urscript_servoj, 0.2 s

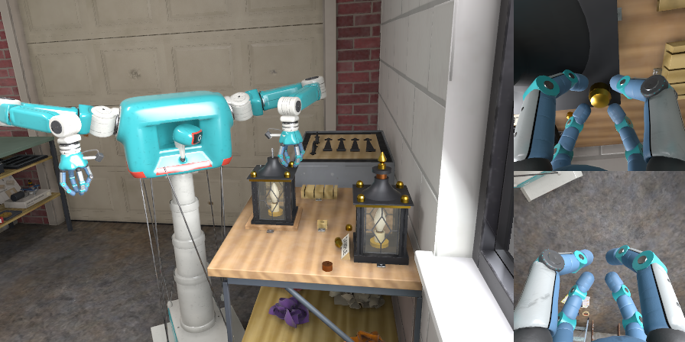R joints 69 100 -65 132 -78 82 -64, 317 -377 226, 0 0 -100, 40 -92 0, 22, tips 0 -18 123, 18 0 124, 0 18 124, -17 0 123. L joints 63 93 -59 129 -82 84 -123, 340 368 208, 0 1 -100, -100 -9 0, 33, tips 0 24 123, 24 0 123, 0 -22 123, -22 0 123. Torso joints 525. Base. Camera 1685 -244 645, -90 32 -30, 35 94 -6
servoj([1.2076, 1.7434, -1.1292, 2.3118, -1.3581, 1.4256, -1.1228]) # right
rq_move(210) # right
set_thumb([0.000, -0.018, 0.123]) # right
set_index([0.018, 0.000, 0.124]) # right
set_middle([0.000, 0.018, 0.124]) # right
set_ring([-0.017, 0.000, 0.123]) # right
servoj([1.0957, 1.6179, -1.0300, 2.2458, -1.4358, 1.4721, -2.1511]) # left
rq_move(189) # left
set_thumb([0.000, 0.024, 0.123]) # left
set_index([0.024, 0.000, 0.123]) # left
set_middle([0.000, -0.022, 0.123]) # left
set_ring([-0.022, 0.000, 0.123]) # left
set_torso([0.525])
set_base([0.000, 0.000, 0.0000])

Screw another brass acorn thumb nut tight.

set_ring([-0.018, 0.000, 0.123]) # right
servoj([1.0917, 1.6201, -1.0273, 2.2444, -1.4327, 1.4695, -1.6576]) # left
rq_move(188) # left
set_thumb([0.000, 0.023, 0.123]) # left
set_index([0.023, 0.000, 0.123]) # left
set_middle([0.000, -0.023, 0.123]) # left
set_ring([-0.023, 0.000, 0.123]) # left
set_base([0.000, 0.000, -0.0004])
